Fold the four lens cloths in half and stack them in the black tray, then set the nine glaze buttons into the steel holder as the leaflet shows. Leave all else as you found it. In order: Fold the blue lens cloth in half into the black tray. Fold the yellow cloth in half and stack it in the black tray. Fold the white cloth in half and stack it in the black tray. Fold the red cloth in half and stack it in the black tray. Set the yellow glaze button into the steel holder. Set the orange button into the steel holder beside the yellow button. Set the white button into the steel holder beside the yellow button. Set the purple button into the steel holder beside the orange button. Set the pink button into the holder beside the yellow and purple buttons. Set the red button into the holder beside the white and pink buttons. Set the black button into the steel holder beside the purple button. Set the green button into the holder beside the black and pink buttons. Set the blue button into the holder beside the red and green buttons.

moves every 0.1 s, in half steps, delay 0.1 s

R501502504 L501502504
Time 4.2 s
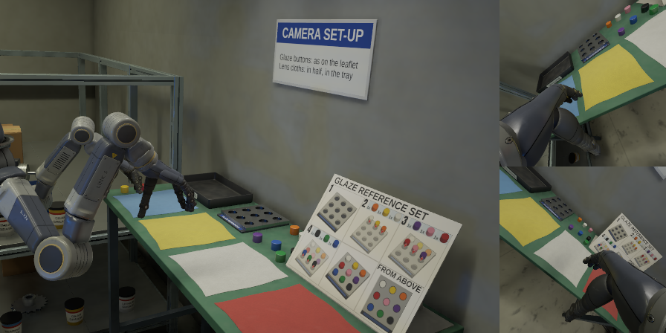C515 R455602522500600500579500562096t515488623i521606624m504606625r487607622l472604602e408618485 L407623610500600500421500438096t515512623i521394624m504394625r487393622l472396602e339634603

R502498502 L502498500
R500482498e497484496 L500482498e503478495
R498462500e497466496 L498464500e503460495
R496452503e499454496 L499452504e506450497
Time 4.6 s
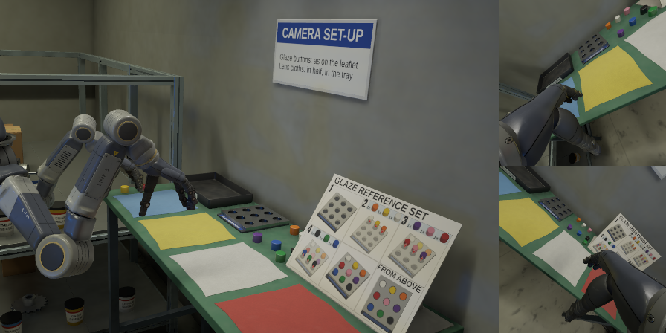C515 R456598521500600500579500562096t515488623i521606624m504606625r487607622l472604602e408614485 L407619609500600500421500438096t515512623i521394624m504394625r487393622l472396602e339629603

R499450506e501454496 L499452504e508450497
R501454506e500456498 L501456504e508452497
R501460504e497460496 L501462504e503456495
R501466504e493466497 L501468504e499460496
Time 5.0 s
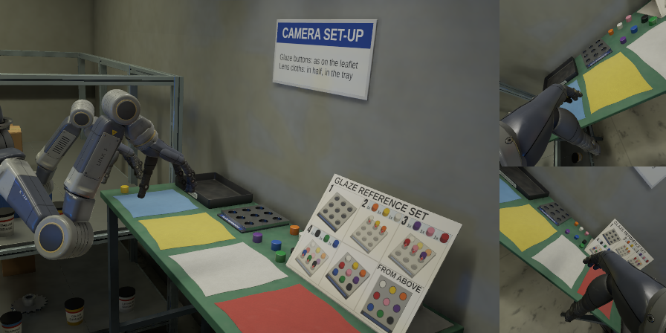C515 R455587522500600500579500562096t515488623i521606624m504606625r487607622l472604602e408604486 L406609610500600500421500438096t515512623i521394624m504394625r487393622l472396602e339620603

R501478504e489478496 L499480504e495468497
hold
L501502504
R501502504
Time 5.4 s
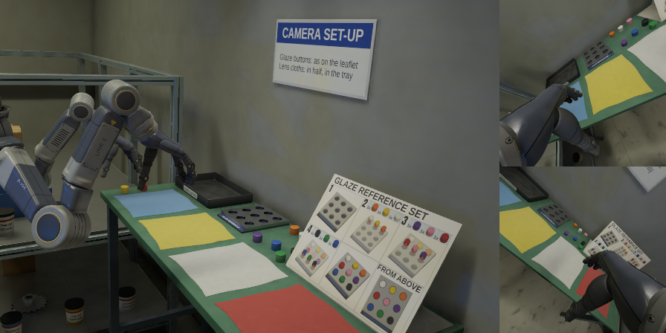C515 R455585522500600500579500562096t515488623i521606624m504606625r487607622l472604602e407601486 L406606610500600500421500438096t515512623i521394624m504394625r487393622l472396602e338616604

hold
hold
hold
B502502501
B505503500
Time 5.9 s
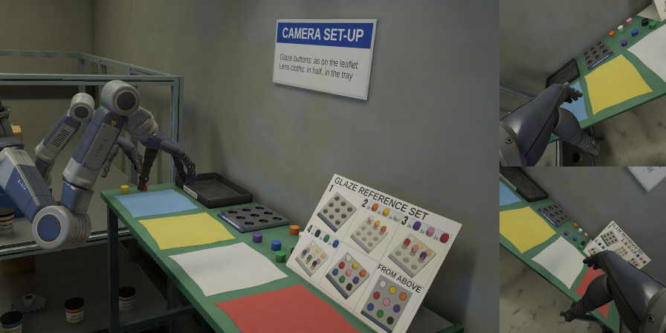C515 R455585522500600500579500562096t515488623i521606624m504606625r487607622l472604602e407600486 L406606610500600500421500438096t515512623i521394624m504394625r487393622l472396602e338616604

B507503499
B506502500
hold
hold
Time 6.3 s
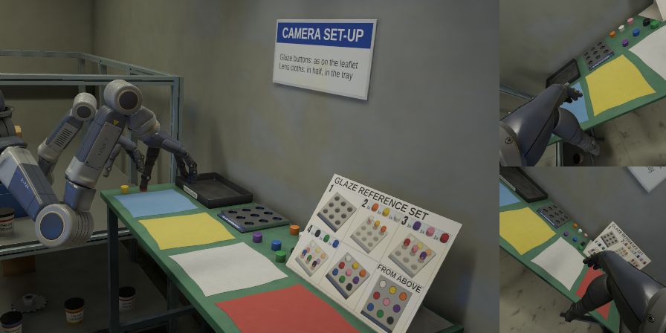C515 R456585525500600500579500562096t515488623i521606624m504606625r487607622l472604602e408600488 L408606613500600500421500438096t515512623i521394624m504394625r487393622l472396602e340616606

hold
hold
hold
hold
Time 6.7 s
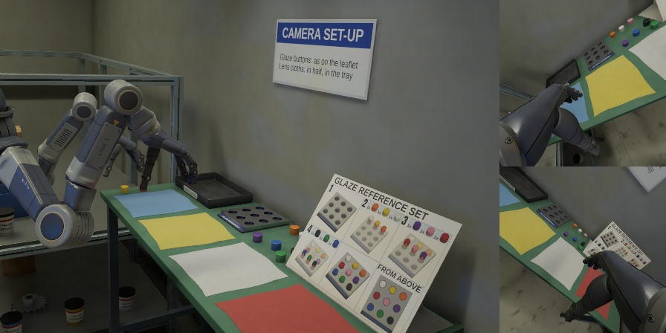C515 R456584524500600500579500562096t515488623i521606624m504606625r487607622l472604602e408601488 L408606612500600500421500438096t515512623i521394624m504394625r487393622l472396602e340616606

hold
hold
hold
B500500500
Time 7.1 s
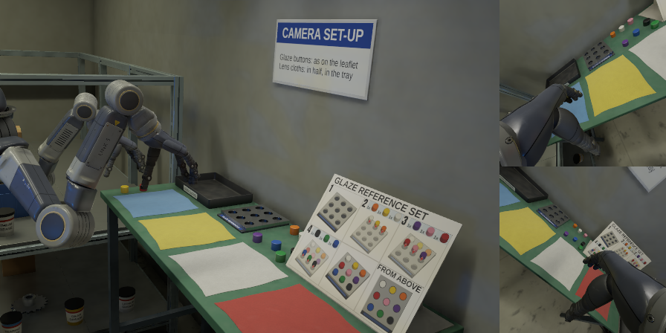C515 R456585524500600500579500562096t515488623i521606624m504606625r487607622l472604602e408601488 L408606612500600500421500438096t515512623i521394624m504394625r487393622l472396602e340616606

hold
hold
hold
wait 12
B505494500
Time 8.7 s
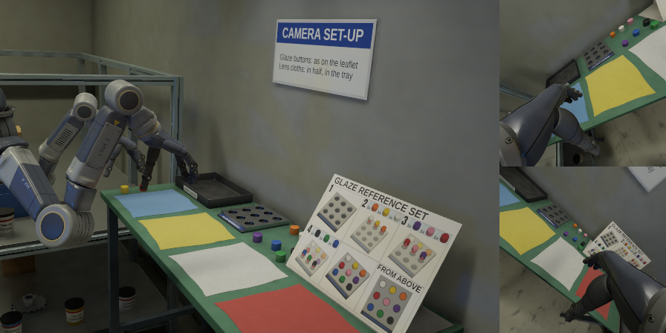C515 R456585523500600500579500561096t515488623i521606624m504606625r487607622l472604602e408601487 L408606612500600500421500438096t515512623i521394624m504394625r487393622l472396602e340616606

B515484500
B525472499
B533462497
B537457497
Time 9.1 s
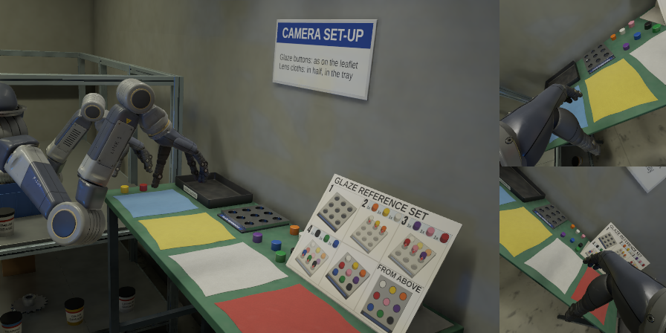C515 R469584523500600500579500562096t515488623i521606624m504606625r487607622l472604602e421601485 L420606611500600500421500438096t515512623i521394624m504394625r487393622l472396602e353616603

B536459497
B532462500
B527467506
B518478505
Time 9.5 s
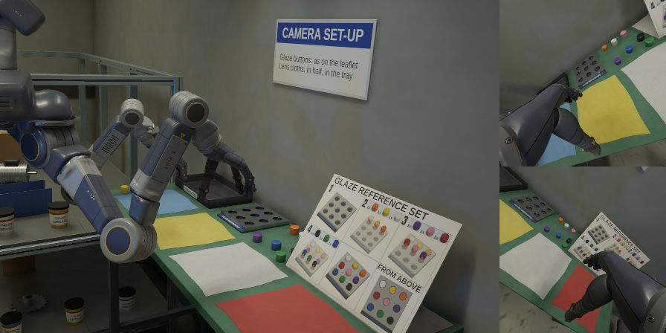C515 R493586518500600501579499562096t515488623i521606624m504606625r487607622l472604602e441601481 L444607606499600500421499438096t515512623i521394624m504394625r487393622l472396602e372617600

B506497499
B508506499
B518508503
B529509506
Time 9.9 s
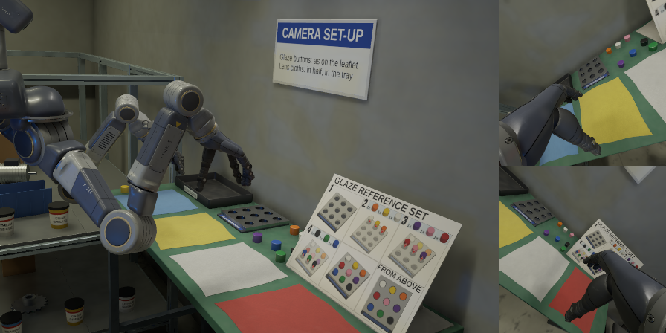C515 R493584521500600500578499562096t515488623i521606624m504606625r487607622l472604602e447601485 L445605609500600501422501438096t515512623i521394624m504394625r487393622l472396602e378616602

B538508509
B543506513
B546506515
B548505515
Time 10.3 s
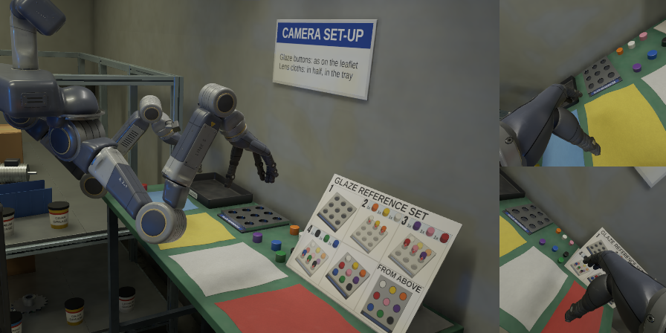C515 R507584542500600500576500565096t515488623i521606624m504606625r487607622l472604602e461601502 L455606628500600500424500435096t515512623i521394624m504394625r487393622l472396602e388616617

B548504514
B544503514
B538503512
B531503509
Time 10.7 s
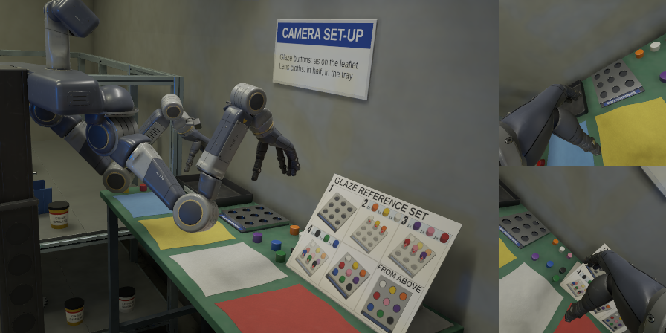C515 R523585562499600500573500568096t515488623i521606624m504606625r487607622l472604602e477601520 L467607645500600500427500432096t515512623i521394624m504394625r487393622l472396602e399616632

B521502506
B510501503
hold
hold
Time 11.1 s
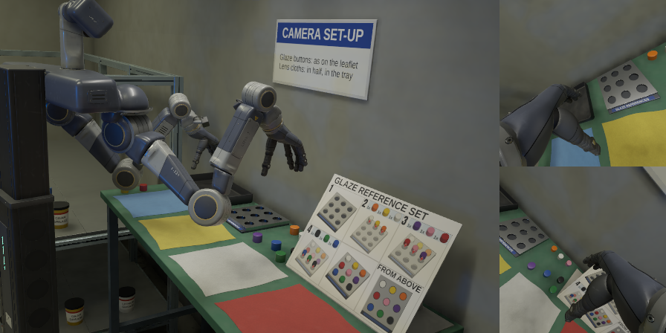C515 R526585568500600500573500569096t515488623i521606624m504606625r487607622l472604602e481601526 L470606651500600500428500431096t515512623i521394624m504394625r487393622l472396602e402616637

hold
hold
hold
hold
